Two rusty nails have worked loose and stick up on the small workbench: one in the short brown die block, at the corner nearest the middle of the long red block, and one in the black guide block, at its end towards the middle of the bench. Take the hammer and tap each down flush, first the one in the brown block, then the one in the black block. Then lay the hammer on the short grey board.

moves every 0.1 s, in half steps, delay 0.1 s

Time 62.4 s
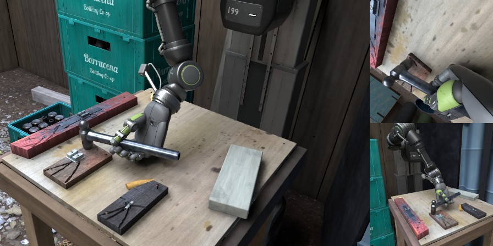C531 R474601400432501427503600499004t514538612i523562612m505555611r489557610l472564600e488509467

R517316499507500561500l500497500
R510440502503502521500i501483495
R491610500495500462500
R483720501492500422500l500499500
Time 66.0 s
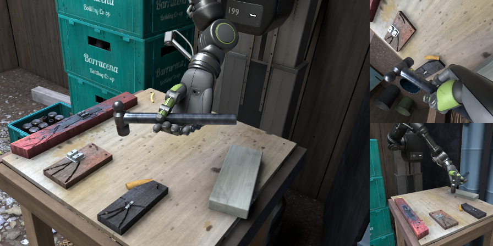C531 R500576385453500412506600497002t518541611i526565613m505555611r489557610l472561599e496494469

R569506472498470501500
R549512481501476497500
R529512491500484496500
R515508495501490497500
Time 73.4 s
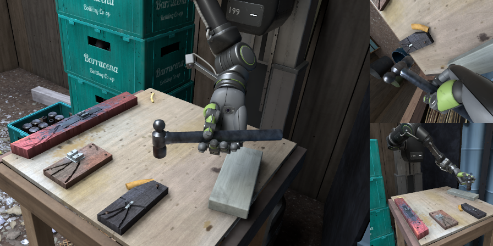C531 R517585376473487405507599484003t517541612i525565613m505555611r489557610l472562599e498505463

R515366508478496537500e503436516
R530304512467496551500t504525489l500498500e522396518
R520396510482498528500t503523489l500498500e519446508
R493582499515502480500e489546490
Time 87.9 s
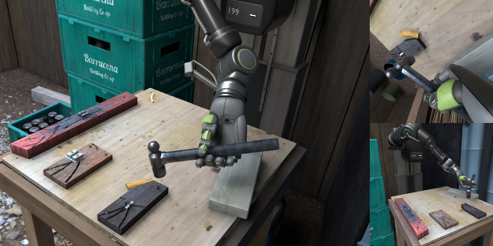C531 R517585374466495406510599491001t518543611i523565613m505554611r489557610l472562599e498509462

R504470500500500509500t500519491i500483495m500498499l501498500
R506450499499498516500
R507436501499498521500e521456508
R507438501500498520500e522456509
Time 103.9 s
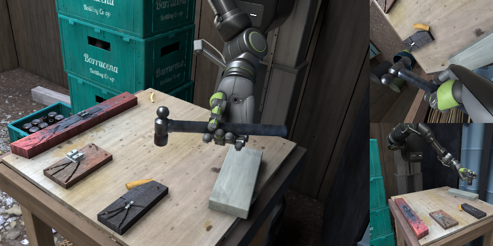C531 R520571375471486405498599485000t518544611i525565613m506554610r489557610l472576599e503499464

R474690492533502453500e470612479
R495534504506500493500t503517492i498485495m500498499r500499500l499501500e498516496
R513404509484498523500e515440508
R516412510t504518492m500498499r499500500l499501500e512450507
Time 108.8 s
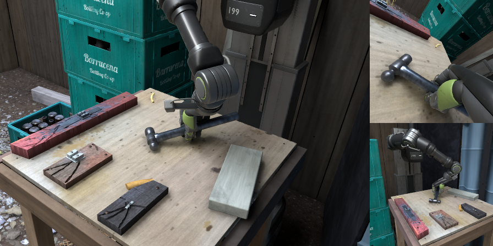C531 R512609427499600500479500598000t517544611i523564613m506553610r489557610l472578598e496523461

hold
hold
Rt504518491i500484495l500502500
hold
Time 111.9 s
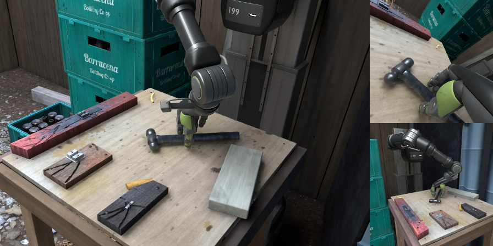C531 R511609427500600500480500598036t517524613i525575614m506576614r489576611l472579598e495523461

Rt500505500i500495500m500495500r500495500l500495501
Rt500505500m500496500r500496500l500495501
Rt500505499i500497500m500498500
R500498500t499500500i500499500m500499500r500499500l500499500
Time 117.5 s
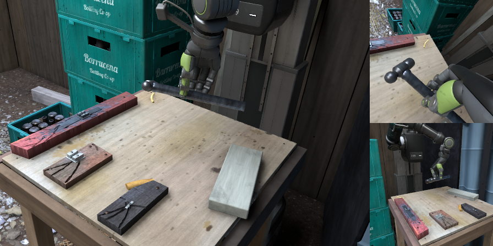C531 R508579425477590463513541590014t517534613i526564613m506563614r488563612l472559599e486495475

R513486494445532519500
R514488491442526518500t505532484i497480493m500493497r501494498l499501500
R512492488444520518500
R512494483446514517500
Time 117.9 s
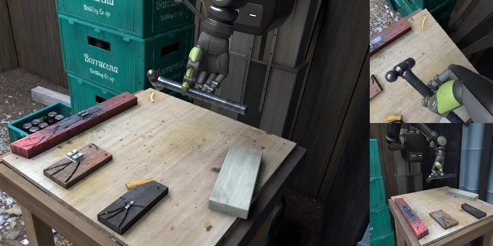C531 R510576422457565437521575563014t517534613i524564613m506563614r489562611l472558599e491483481

R509496478450510515500
R510498475453502513500
R507500472458496513500t503531485r500497499l500503500
R506504471461488512500e532506483
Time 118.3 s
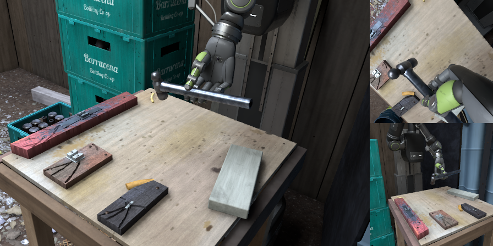C531 R511575417448535422515594532014t518534613i523565613m506563614r489561611l472557599e506476482

R505504464464480508500e497520475
R504506461468474506500
R503506459469470506500
R503508459475464503500
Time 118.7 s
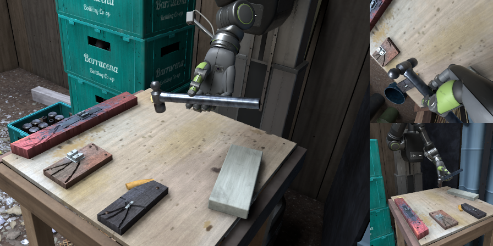C531 R512576409460512409506599510014t518535613i523565613m506563614r489561611l473557599e509478478

R501506455479460503500
R498508454481458502500t502531485e422546495
R499510452485454501500e410552503
R497512451489452501500e414552510
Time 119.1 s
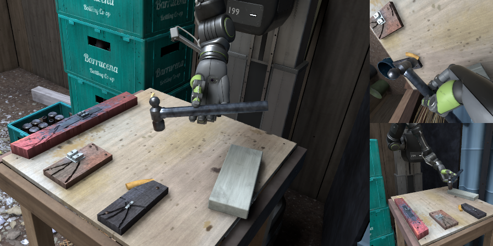C531 R514578400487498401505600497014t517535613i523565613m506563614r489562611l473557599e498485474

R497510451494452501500e427550515
R497510455498460501500e441548515
R495510462500470500500e455542512
R496506473500482500500e474530506
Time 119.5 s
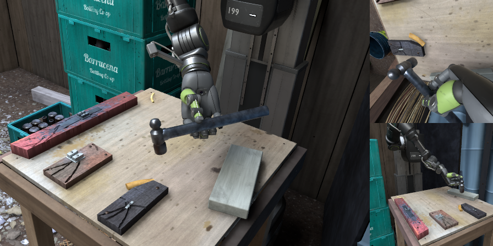C531 R515581391518495402507600497014t517535613i523565613m506564614r489562611l473558599e483496477

R497502484501490502500t502530485l499501500e487516502
Re496506500
R501496497
hold
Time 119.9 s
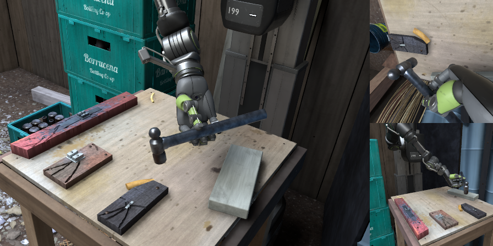C531 R514582388525496403507600498014t516535613i523565613m506564614r489562611l473557599e479500477

Rt502530485l499503501
hold
hold
hold
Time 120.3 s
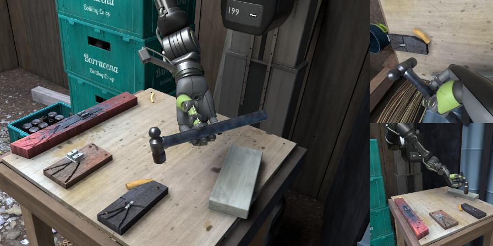C531 R514582387525496403507600498014t516535613i523565613m506564614r489562611l472559599e480500477

R503496501r499495498l500499500
hold
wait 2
R503488501495500503500
R504478500491500504500t502530486r500496499l500501500
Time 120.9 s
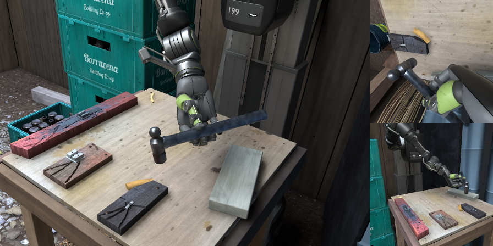C531 R514582387525496403507600498014t516535613i523565613m506564614r488562611l472559599e480500477

R504468500486500509500
R506464499485498510500e510482502
R506466499485498510500
R504494500492500506500
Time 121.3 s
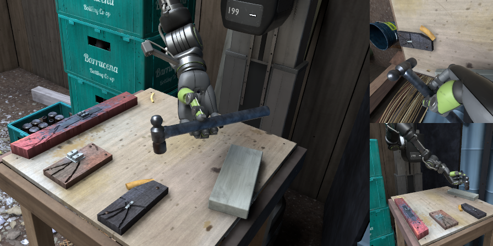C531 R515576387525489404503599490014t515535613i523565613m506564614r488563611l472558599e480497478

R500608496519502502500
R497718493541504498500e524628424
R502608499522502499500e502566471
R503376505477498502500l498501500e478440546
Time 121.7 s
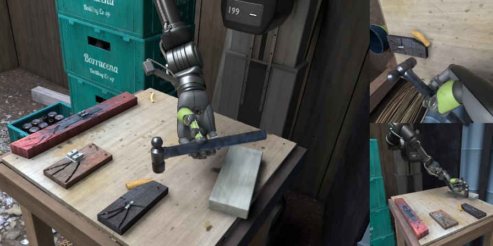C531 R515596386525499403501600499014t515535613i523565613m506564614r488563611l472559599e483509470

R503290512461498503500t507531485i500482494m500493498r500492498l498498500e474392572
R508374512477498502500i500479493l500501500
R504548500509500500500
R498698486537502498500i497481493e518610432
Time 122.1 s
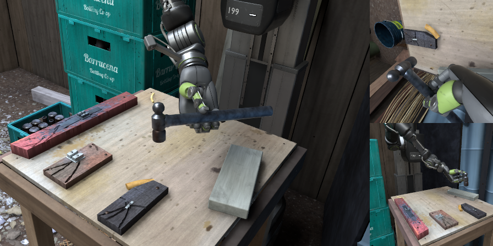C531 R515573388525485404500599485013t514535613i526564613m506564614r488564612l471558599e479497479

R499678494534502497500i495484494e519598442
R502468504494500501500e496480511
R502300510462498505500e482388564
R508328512469496504500t505528487i496479493m500492497r500493498l499500500e489410556
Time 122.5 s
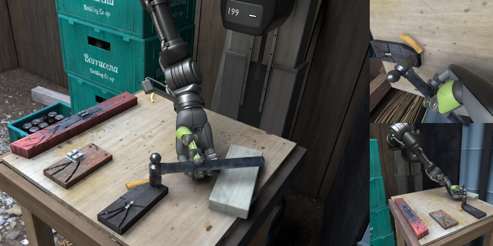C531 R514595386524498403502600498013t515536612i527565613m506564614r488564612l473559599e481509472

R507474506496498502500e500488509
R498644490528502498500e513580447
R497720488542504496500t505529486l500502500e525624426
R502560499511502499500e507530481
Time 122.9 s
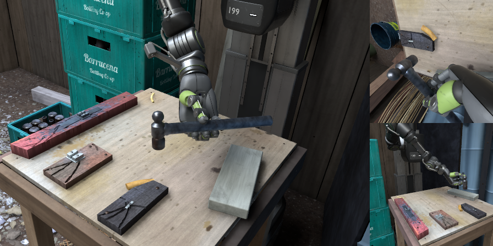C531 R515585386525493404500600492013t515535613i529563613m507563614r488563612l472557599e480504475

R503340507469498504500e485412552
R503298512462496505500t508530485i494483494r500491497e482390566
R507402510
R501582497517502499500
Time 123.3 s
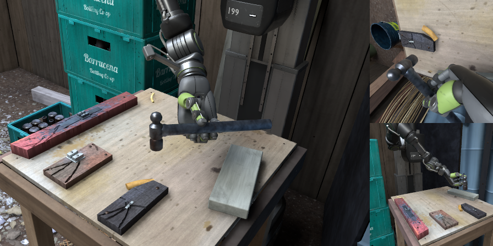C531 R515576387526486404500599486012t515535613i528563613m507563614r488563611l473557599e480499478

R496718486542504496500t505529486i497479493m499494498r500496498e521622428
R500660496530502497500e516590450
R503472505494500501500e497484508
R503388512481500502500t507531485i502485495m500496498r500495498l500499500e489434532
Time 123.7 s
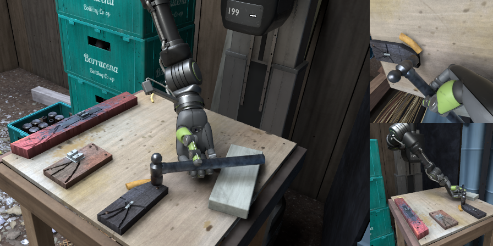C531 R515602385525502403502600502011t515534613i521561612m506562614r489563611l473559599e482513470

R506426508487498502500t505530486i503482494r500498500l499501500e494458520
hold
R499498494
Rt503528486m499495498r500496499l499502500
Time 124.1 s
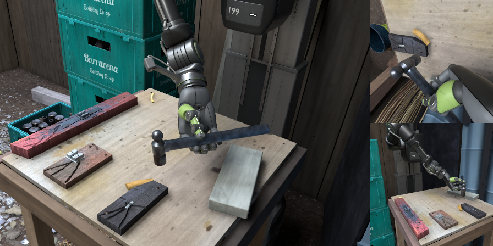C531 R515587387525494403501600494010t518536613i523563613m507562614r489561611l473558599e480505474

R501496502
Re518486491
Re533476485
Rt502527487i500480493e540472481
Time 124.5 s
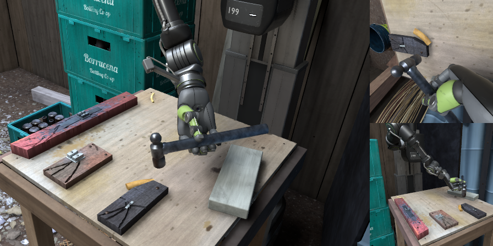C531 R515587387525493403501600494010t518536613i523564613m506562614r489561611l473557599e481504474

Re536480483
R500496500
Rt501527487i496482494
hold
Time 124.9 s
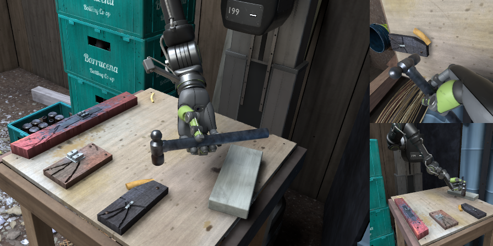C531 R515587387525493404501600494010t518536613i528562613m506562613r489562611l473559599e488500471

hold
hold
R502484499494498501500i500480493m500496499l500501500
R502468499487496500500e471508518
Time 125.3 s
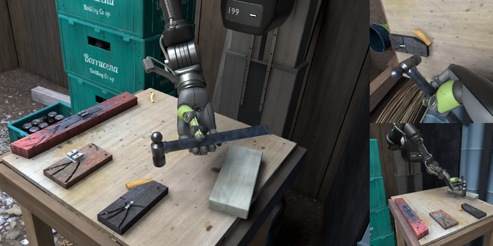C531 R515587387525493404501600494010t516536612i522564613m506562613r489561611l472558599e487500471

R503450496479494499500e449516533
R501442497478492500500e449516537
R500446496478492500500e464510531
R503478496487494500500
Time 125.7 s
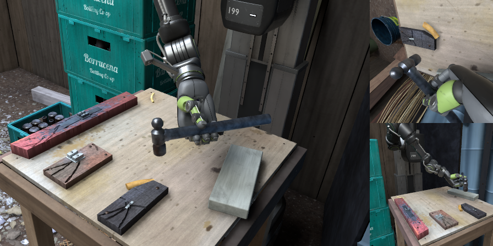C531 R515579386529482406503598482010t516536612i525563613m506562614r489561611l473559599e479502476

R501600493515498499500
R498714492541502498500
R502606499522500499500t502527487i498482494l500499500
R503380505477498502500
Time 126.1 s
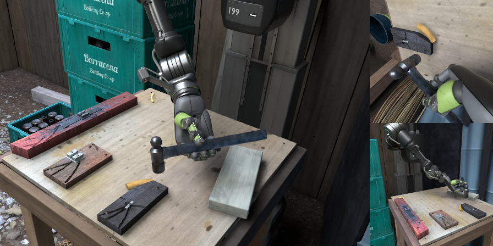C531 R515596384531488406504599489010t516536612i525563613m506561614r489562611l473559599e478516473

R504294509461498503500i498485495m500497499r500494498l500496499
R509374509477498502500
R504544500509500500500
R498690487537504498500t504529487m500498499l499500500e524598442
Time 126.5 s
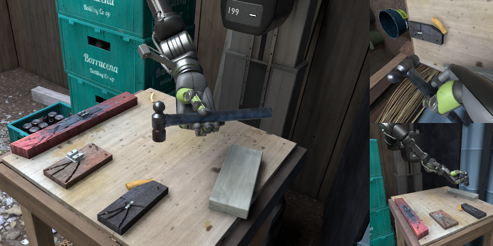C531 R515573386532475409504597474010t515535613i526561612m506561614r489562611l473560599e475505480

R500686491537504498500r500496499l500501500e526596448
R503486501498500501500e501490502
R503306507463498502500e478392552
R507318510466496503500t505528487r500494498l500501500e485408547
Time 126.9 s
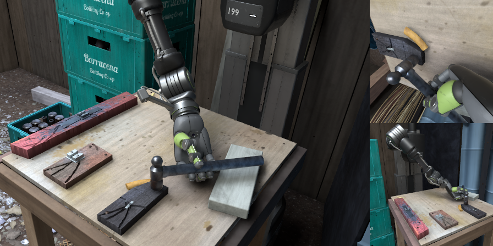C531 R515596383530488405505599489010t515536613i527562613m506561614r489563611l473562599e477517474

R507454506492498502500e497478512
R498624492524502500500e516564459
R496724486543504497500e530622437
R503598496520500500500t506528487e512550474
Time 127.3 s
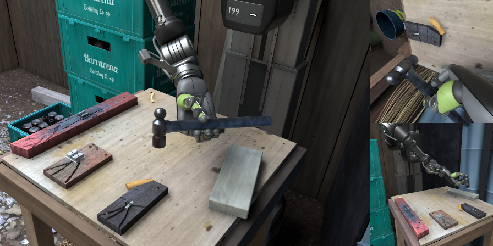C531 R515583384531481407504598481010t515535613i527561613m506561614r489563611l473563599e476510476

R505366506475498503500e485428534
R504288509460498504500t508528486i496485494l499501500e477388555
R507378510477498502500e491440533
R504542498509500500500e505522487
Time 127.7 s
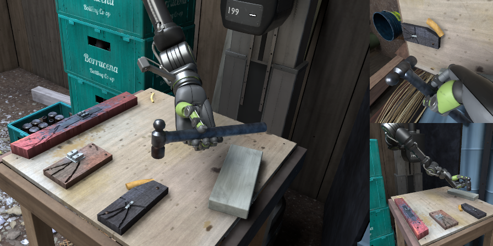C531 R515577384531477408504597477009t515536612i526562613m506561614r489561611l473565599e475506478

R498686487537504498500t506525488i499480493e523600445
R501684493536502496500e520608453
R503484501496498500500t504523490m500497499l500503500e486504513
R501306506462498505500e467408557
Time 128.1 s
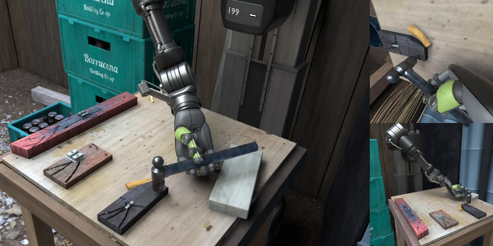C531 R516600383530491405505600492007t518539611i531563613m506560613r489560610l472567599e478520472

R507318510465498506500e477412551
R508454507492498502500t505524489m500500499l500502500e500478509
R501626493526502499500e517562461
R497724488545504497500e533616438
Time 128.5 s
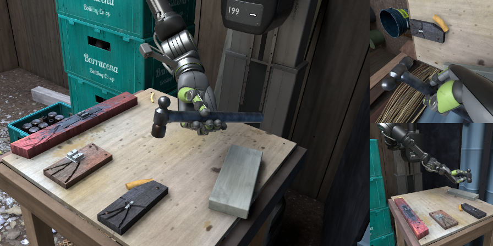C531 R516574384532475408504597475005t516538612i532560612m506559613r489560610l472570599e474507480

R503616496523502498500e517560470
R504436503487498502500t506525488i491482493m500499500l500501500e494464512
R505386506478498504500i490481492m500496498l500502500e487436524
R506436504
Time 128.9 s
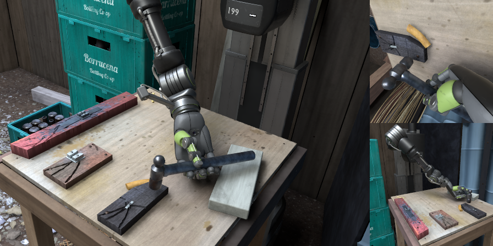C531 R515594382530487406505599488006t516538612i530561612m506560612r489560610l472571599e476517474

Rt508523489i498481493m500497499r500501501
Ri496481492r500501500
hold
Rt505523489i493480492r499497499
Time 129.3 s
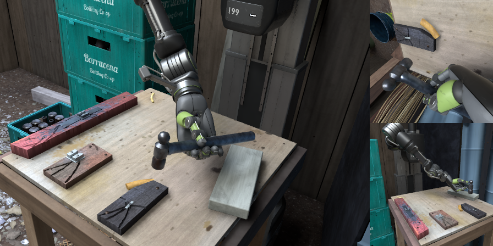C531 R516587383531483407505599483003t518539612i530560612m506557611r489559610l473571599e476513476

R501494502i500482494r500501500
R503484501500506496500
R505470502504512489500t502521490r500501501
R511452504507518481500i493479491
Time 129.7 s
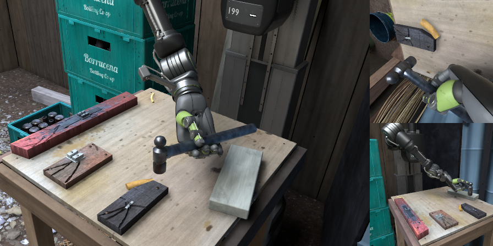C531 R516586383530482406506598483002t519540611i529562613m506556611r489559610l473571599e475513476

R511440504507522477500
R511444504505520478500r500498499l501500500
R505470502506516484500
R501582497523512487500e516538468
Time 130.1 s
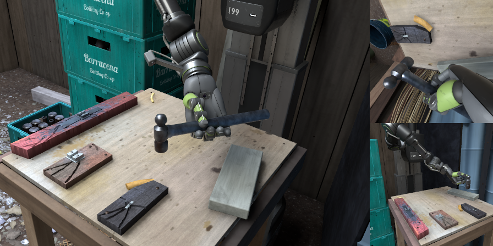C531 R517576383514483402518597486001t518540611i527559612m506556611r489559610l473572599e477504477

R497708493539506488500e526616439
R500642500526502494500t504521490i495483493l500499500e505590469
R503426505486498504500e479464530
R506300513468496506500t507524489i496487495l498498501e475390558
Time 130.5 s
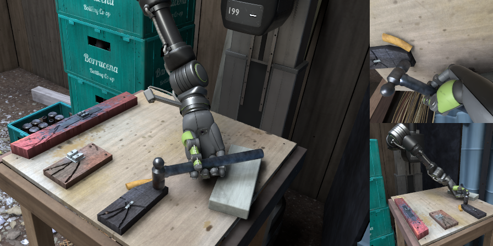C531 R516600382507499400525597501002t515538612i527556611m506556611r489559610l475575599e480518471

R509344509472496507500t504521490i493483493
R505492502499500503500i492482492l499500500
R496652491526502494500l501498500
R493716490538504491500e524626442
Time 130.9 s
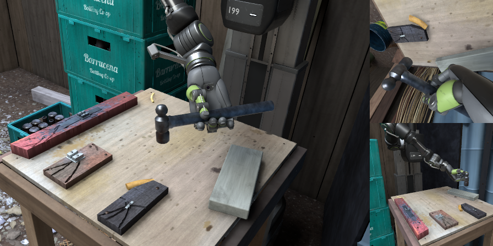C531 R517575384509486401522597488002t518539612i528559612m506556611r489558610l473573599e477505478

R499564503511500499500e509532482
R505344506475498508500i496483493e486408540
R508300512468496506500t508525488r500501500l497498501e482388555
R508388507t505521490r500499500l497499500
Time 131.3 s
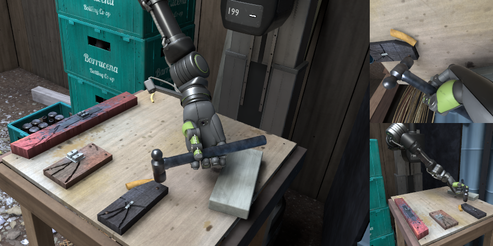C531 R516587382508492401523597494001t518540611i526558612m506556611r489558610l475572599e477511475

R501560497510500498500t504521490i498483493r500501501l501500500
R494700487534504493500t504521490l499500500e519616442
R498680496532502494500l499503500e518602454
R503506505500500500500t504521490i502483494r500499500l499499500e503502496
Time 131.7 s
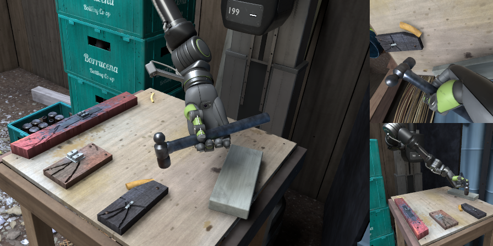C531 R516591382508495400525597497002t518540611i521560612m506556611r489559610l474572599e478513473

R495400509484500503500i503489496l501497500
R500418504486498502500i501484494l499497500
R503470501t500518492i497482493r500498500l502498500
Rl501499500
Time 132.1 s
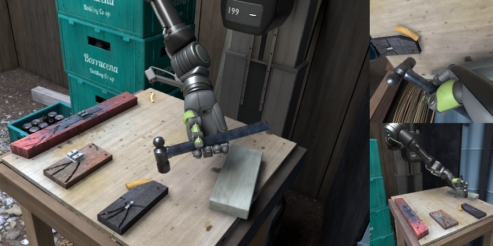C531 R516587383508492401524597495000t520542611i525560612m506556611r489558610l474570599e478511475

Ri501482493l499498500
R501494502501500502500i496482493r500498499l500499500
R500484504501496506500
R498472505502490513500l501502500
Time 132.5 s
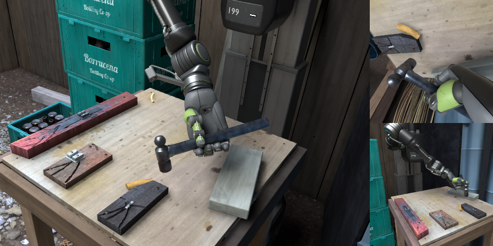C531 R516586383508492401524597494000t518542611i523560612m506556611r489556610l474568599e478510475

R499456507502484519500
R497446508502480523500i492483493
R497450508503482521500
R498482505506486517500
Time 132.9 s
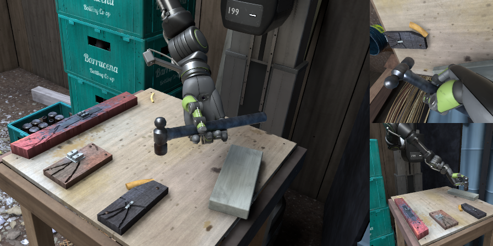C531 R516579384519495402513599498000t518540611i530558612m506556611r489556610l475572599e479501477

R498598501522494509500
R497714495539500504500
R502624499522502499500e517566457
R504402503485500501500e492440535
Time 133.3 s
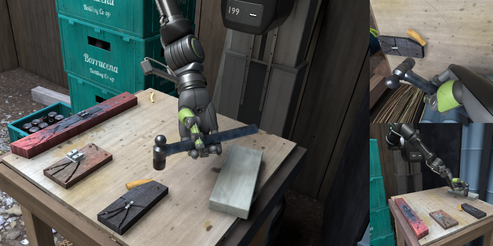C531 R515596384525511404506599513000t517541611i527559612m506556611r489556610l474571599e483508471

R502292510465498501500t505521491i496486494l499498500e480382574
R507354510i496484493r499500500l501500500
R504512503503500501500
R499668489529502500500t504521490i494484493l501499500
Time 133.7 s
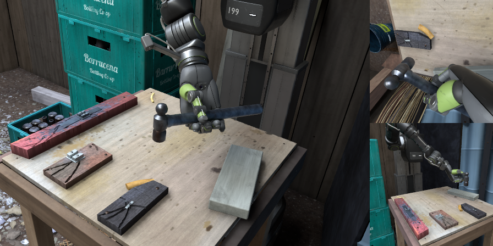C531 R516574386526498403505600500000t517540611i529556611m506556611r489555610l475571599e481495479

R498712492537502498500i496485493l501500500
R502542504508500498500e505522487
R502328508471500500500t504519492i499485494l501500500e484402559
R505304511468498502500t506520491i499486494l497499500e482392570
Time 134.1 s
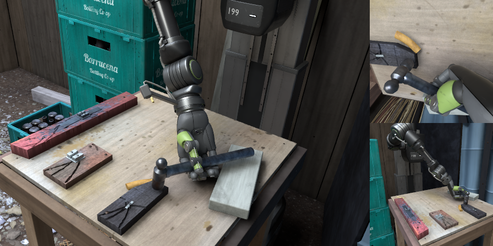C531 R515600384525512404506599514000t516541610i524557611m506556611r488556610l475573599e483509470

Rt503516493l501500500e496454533
R503580496513500500500t503517492e508546465
R496712486537504498500t503518492l499498500e524620420
R501668497l498499500e519594442
